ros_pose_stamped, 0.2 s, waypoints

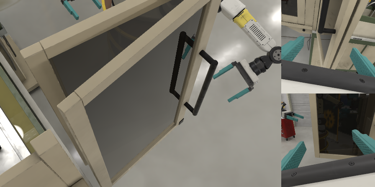R 411 -241 1339, 70 71 -7, 71 -67 22, 110. L 651 388 1265, 57 -76 -31, -80 -60 0, 110. Camera 1378 137 2975, -35 -5 -93, -15 99 0
right_pose: {position: {x: 0.4108, y: -0.2414, z: 1.3391}, orientation: {x: -0.639, y: -0.358, z: -0.654, w: 0.192}}
right_gripper: {position: 0.1100}
left_pose: {position: {x: 0.6514, y: 0.3882, z: 1.2651}, orientation: {x: 0.725, y: -0.360, z: 0.525, w: 0.263}}
left_gripper: {position: 0.1099}

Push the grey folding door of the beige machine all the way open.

finished: true
